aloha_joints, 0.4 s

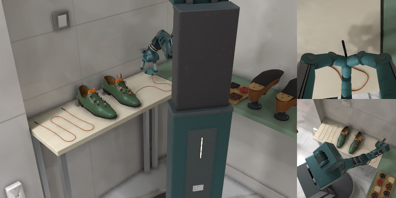R joints 1 43 50 40 -87 97, 610 62 44, 0 0 -100, -14 -99 0, 0, tips 0 -7 138, 7 4 137, -7 4 136. Torso joints 692. Base. Camera -1230 386 934, 86 -14 -49, -17 -99 -1
[0.015, 0.744, 0.868, 0.690, -1.520, 1.693, 0.00, 0.000, -0.007, 0.138, 0.007, 0.004, 0.137, -0.007, 0.004, 0.136, 0.692, 0.000, 0.000, 0.000]

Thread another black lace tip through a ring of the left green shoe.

[0.014, 0.744, 0.874, 0.690, -1.525, 1.698, 0.00, 0.000, -0.002, 0.134, 0.000, 0.000, 0.132, -0.002, 0.001, 0.132, 0.738, 0.000, 0.000, 0.000]
